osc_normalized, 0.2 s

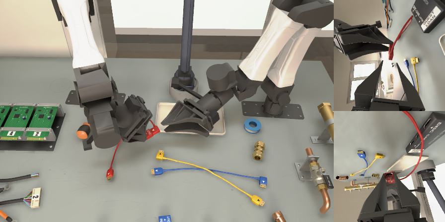R 275 -107 86, -35 62 -70, -87 -50 -2, 21. L 241 -39 100, 70 -67 -25, -9 26 -96, 30. Camera 773 4 737, -68 -5 -74, -9 100 0

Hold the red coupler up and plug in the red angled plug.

[-0.105, 0.073, -0.004, -0.046, -0.081, 0.187, 0.57, 0.071, 0.129, 0.048, -0.026, 0.000, 0.020, 0.20]
